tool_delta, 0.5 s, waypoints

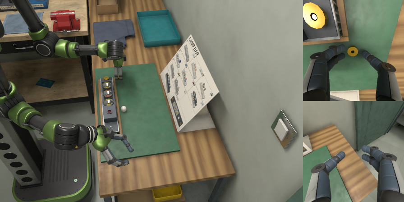R -69 872 509, 77 57 -27, -33 0 -94, 40, tips 0 -29 146, 12 28 147, -12 28 146. L -152 1018 1109, 0 100 0, 0 0 100, 39, tips 0 29 146, 12 -28 147, -12 -27 147. Base. Camera 1058, 2 74 67, 100 -3 0

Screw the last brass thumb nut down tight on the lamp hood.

R500500500500500500499t500500500i500500500m500500500 L500500511500500500496t500496500i500504500m500504500 B500500500
